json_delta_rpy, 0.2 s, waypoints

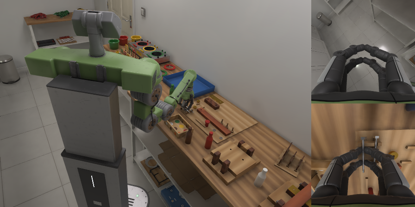R 490 -373 42, 0 1 -100, 70 -71 0, 0, tips 19 -8 146, 18 9 146, -18 8 147, -18 -8 146. L 460 419 183, 62 35 -70, 12 -93 -35, 0, tips 18 9 142, 18 -2 143, -18 -5 142, -18 6 143. Base. Camera -744 -408 961, 79 16 -59, 22 -97 4

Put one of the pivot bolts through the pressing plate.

{"right": {"position": {"x": -4.9, "y": -17.9, "z": 30.4}, "rotation": {"roll": 0.5, "pitch": -0.1, "yaw": 0.0}, "thumb": {"thumb_x": 0.0, "thumb_y": 10.9, "thumb_z": -5.1}, "index": {"index_x": 0.0, "index_y": -17.0, "index_z": -8.2}, "middle": {"middle_x": 0.0, "middle_y": -17.8, "middle_z": -8.2}, "ring": {"ring_x": 0.0, "ring_y": 15.6, "ring_z": -7.9}}, "left": {"position": {"x": -0.3, "y": 0.3, "z": 0.0}, "thumb": {"thumb_x": 0.0, "thumb_y": -35.0, "thumb_z": -28.0}, "index": {"index_x": 0.0, "index_y": 44.0, "index_z": -48.0}, "middle": {"middle_x": 0.0, "middle_y": 45.0, "middle_z": -46.0}, "ring": {"ring_x": 0.0, "ring_y": -45.0, "ring_z": -47.0}}}
